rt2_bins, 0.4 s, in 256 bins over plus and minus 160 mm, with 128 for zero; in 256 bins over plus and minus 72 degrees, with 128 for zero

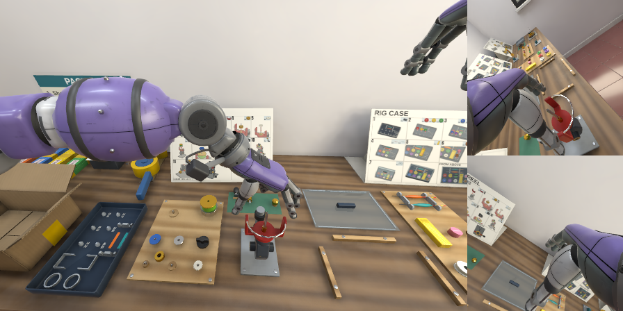R 530 -325 458, 0 0 -100, 100 0 0, 96, tips 15 -12 123, 21 106 124, 4 106 125, -13 107 122. L 424 -46 216, 0 -3 -100, -2 100 -3, 96, tips 15 11 123, 24 -104 125, 6 -105 125, -10 -41 66. Base. Head 3 34. Camera 179 4 518, 82 4 -56, 5 -100 0

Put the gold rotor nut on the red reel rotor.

0 128 128 128 128 128 128 0 128 128 128 128 128 128 128 128 128 128 128 128 127 154 139 128 129 145 20 128 123 128 128 132 129 128 132 128 128 129 128 128 128 128 128 128
